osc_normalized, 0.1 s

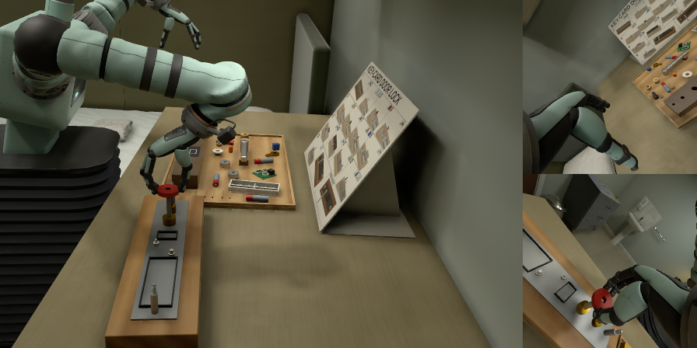R 372 -531 941, -1 3 -100, -100 2 1, 31, tips 13 17 105, 20 61 105, 5 60 106. L 383 131 1068, 0 0 -100, -100 0 0, 81, tips 13 10 103, 18 -89 104, 3 -90 105. Base. Camera 411 -1320 1327, 14 90 -41, 99 -13 5

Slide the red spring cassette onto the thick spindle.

[0.000, -0.004, -0.007, 0.002, -0.009, 0.007, 0.59, 0.000, 0.000, 0.000, 0.000, 0.000, 0.000, 0.000, 0.000, 0.000, 0.000, 0.000, 0.000, 0.000, 0.000, 0.000, -1.00, 0.000, 0.000, 0.000, 0.000, 0.000, 0.000, 0.000, 0.000, 0.000, 0.000, 0.000, 0.000]
